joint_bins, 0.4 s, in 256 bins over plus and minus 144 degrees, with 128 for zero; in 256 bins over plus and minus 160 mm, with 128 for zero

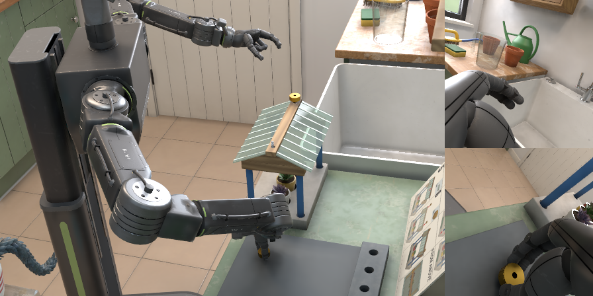R joints 75 75 -101 105 119 -56 -84, 389 -284 26, 0 0 -100, -12 99 0, 21, tips 12 22 105, 20 55 106, 5 56 106, -9 34 55, -18 32 50. L joints 87 110 -106 133 -2 -22 152, 449 381 215, 67 -57 -47, -69 -71 -13, 66, tips 13 1 105, 20 -76 106, 5 -80 105, -8 -34 56, -18 -33 51. Torso joints 718. Base. Camera 385 -1449 1043, -5 84 -53, 100 0 -8

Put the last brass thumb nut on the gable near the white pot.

129 129 128 129 128 127 129 17 129 133 126 127 127 127 128 128 126 128 128 125 129 129 126 121 118 145 134 151 111 105 136 128 121 128 128 131 128 128 133 128 128 128 128 129 128 127 128 128 128 128
